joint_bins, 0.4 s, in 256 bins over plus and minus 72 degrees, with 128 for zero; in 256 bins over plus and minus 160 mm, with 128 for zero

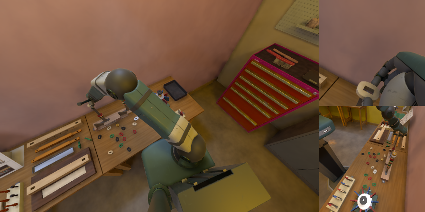R joints -40 49 87 2 34, 578 469 302, -8 37 -93, 97 22 0, 13, tips 17 26 107, 18 64 108, 7 43 69. Torso joints 780. Base. Camera 6 150 978, 50 -18 -84, -33 -94 0

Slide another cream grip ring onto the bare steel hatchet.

128 132 127 127 126 26 128 128 128 128 128 128 128 128 128 128 128 128 128
